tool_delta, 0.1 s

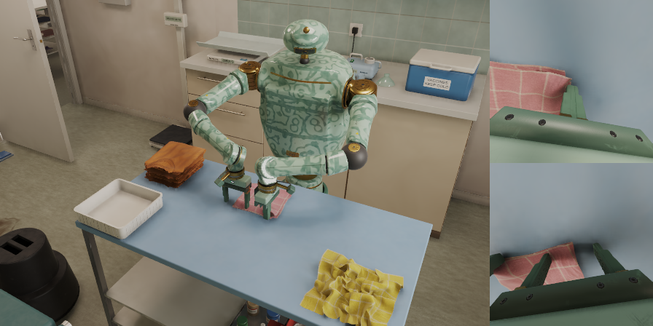R -48 986 1320, 1 100 -1, -87 1 49, 81. L 64 987 1234, -1 100 0, -48 0 -87, 0. Base. Camera 1001, -1 52 85, 100 2 0

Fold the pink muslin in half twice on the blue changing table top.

R500503503499500500499 L500499504500500500500 B500500500
